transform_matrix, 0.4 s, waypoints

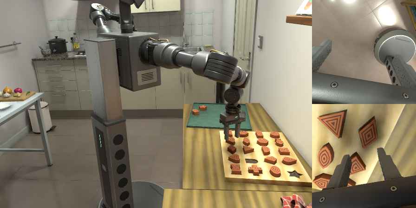R 255 -547 862, 1 0 -100, -97 24 -1, 47. L 370 517 1097, 0 0 -100, 0 -100 0, 110. Base. Camera -652 -1256 1433, 53 78 -34, 81 -58 -5
right matrix: -0.236 -0.972 0.007 0.255 -0.972 0.236 0.001 -0.547 -0.003 -0.006 -1.000 0.862; gripper: 0.047
left matrix: 1.000 0.000 0.001 0.370 0.000 -1.000 0.000 0.517 0.001 0.000 -1.000 1.097; gripper: 0.110
base: 0.000 0.000 0.000

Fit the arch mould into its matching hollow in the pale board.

right matrix: -0.244 -0.970 0.002 0.347 -0.970 0.244 0.000 -0.432 0.000 -0.002 -1.000 0.868
left matrix: 1.000 0.000 0.000 0.371 0.000 -1.000 0.000 0.517 0.000 0.000 -1.000 1.097
